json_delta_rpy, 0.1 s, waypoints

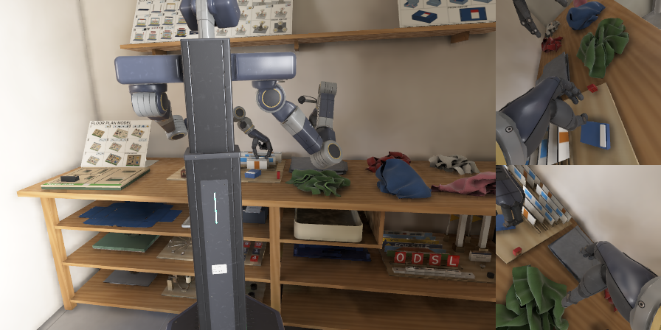R 352 -463 223, 0 0 -100, 100 0 0, 96, tips 15 -12 123, 21 106 124, 4 106 125, -13 107 122, -28 104 102. L 424 -224 118, 0 0 -100, 8 100 0, 29, tips 15 -25 124, 24 -69 125, 6 -68 125, -10 -40 67, -21 -39 60. Base. Camera -1042 -28 477, 96 -8 -26, -9 -100 -3

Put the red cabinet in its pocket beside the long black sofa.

{"right": {"position": {"x": 0.0, "y": 0.6, "z": 0.1}, "rotation": {"roll": 0.0, "pitch": -0.1, "yaw": 0.0}}, "left": {"position": {"x": -34.7, "y": -69.0, "z": -10.0}, "rotation": {"roll": -0.3, "pitch": 0.1, "yaw": -12.6}, "grip": 0.29, "thumb": {"thumb_x": 0.0, "thumb_y": -0.8, "thumb_z": -0.5}, "index": {"index_x": 0.0, "index_y": -0.4, "index_z": 0.1}, "middle": {"middle_x": 0.0, "middle_y": -0.2, "middle_z": 0.1}, "ring": {"ring_x": -0.3, "ring_y": -0.1, "ring_z": -0.6}, "little": {"little_x": 0.2, "little_y": 0.2, "little_z": 0.0}}, "base": {"forward": 0.1, "left": 0.0, "turn_left": 0.0}}
